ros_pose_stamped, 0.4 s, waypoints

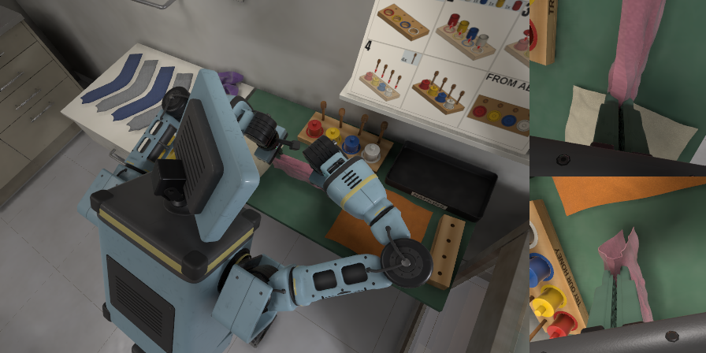R 474 -238 946, 26 -2 -97, -97 3 -26, 2. L 473 -52 945, 27 0 -96, -96 3 -27, 2. Base. Camera 22 -441 1813, 35 38 -85, 54 -83 -15
right_pose: {position: {x: 0.4735, y: -0.2376, z: 0.9465}, orientation: {x: -0.692, y: 0.711, z: -0.096, w: 0.087}}
right_gripper: {position: 0.0018}
left_pose: {position: {x: 0.4733, y: -0.0525, z: 0.9449}, orientation: {x: -0.690, y: 0.711, z: -0.093, w: 0.097}}
left_gripper: {position: 0.0020}
base: {forward: 0.0000, left: 0.0000, turn_left: 0.000}

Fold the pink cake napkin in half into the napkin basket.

right_pose: {position: {x: 0.4985, y: -0.2122, z: 0.9527}, orientation: {x: -0.737, y: 0.665, z: -0.086, w: 0.088}}
right_gripper: {position: 0.0000}
left_pose: {position: {x: 0.4746, y: -0.0338, z: 0.9498}, orientation: {x: -0.727, y: 0.658, z: -0.124, w: 0.156}}
left_gripper: {position: 0.0036}
base: {forward: 0.0000, left: -0.0001, turn_left: 0.000}
